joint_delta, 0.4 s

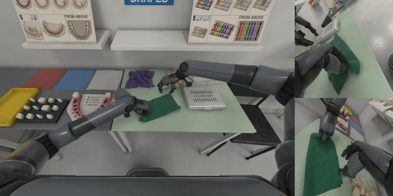R joints 72 61 -82 95 113 -42 -41, 590 -121 898, -1 0 -100, 24 97 0, 44, tips 16 17 123, 26 77 124, 6 77 125, -13 40 66. L joints 26 39 -50 111 56 -57 -18, 473 20 806, -1 -1 -100, -28 96 -1, 0, tips 18 -42 122, 24 -56 124, 6 -54 123, -14 -42 56. Torso joints 674. Base. Head 0 52. Camera 125 0 1421, 61 0 -79, 0 -100 0

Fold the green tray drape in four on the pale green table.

R500500500500500500500501t500500500i500500500m500500500r500500500 L498496495489498508493500t500492497i500507497m500503499r500501501 B500500500
